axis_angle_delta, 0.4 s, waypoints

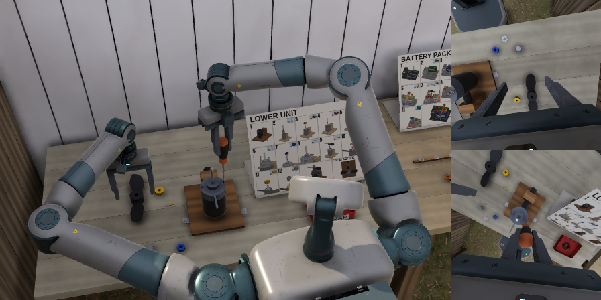R 560 88 1165, 0 1 -100, 28 -96 -1, 29. L 590 374 1028, 0 0 -100, 10 100 0, 98. Camera -557 356 2287, 69 -17 -70, -27 -96 -3

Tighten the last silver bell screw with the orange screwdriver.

right position: 0.0 0.3 0.3; rotation: -0.01 0.00 -1.00 39.8; gripper: 0.0
left position: 0.0 0.0 0.0
